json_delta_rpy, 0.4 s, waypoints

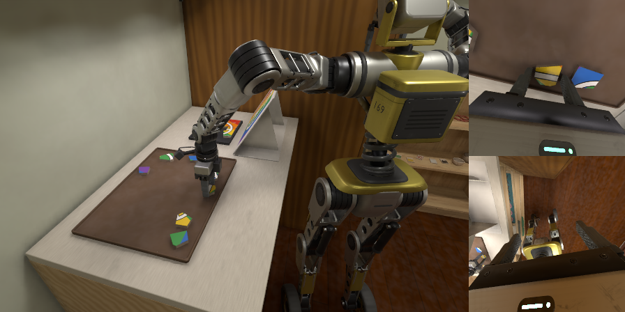R 321 -117 1258, 0 0 -100, 0 -100 0, 110. L 0 548 886, 0 0 -100, 97 -26 0, 57. Base. Camera -667 501 1441, 84 -5 -54, -6 -100 0

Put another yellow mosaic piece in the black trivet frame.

{"right": {"position": {"x": -0.1, "y": -0.1, "z": 0.0}}, "left": {"position": {"x": -0.1, "y": 0.0, "z": 0.0}, "grip": 0.33}, "base": {"forward": -0.2, "left": 0.0, "turn_left": 0.0}}
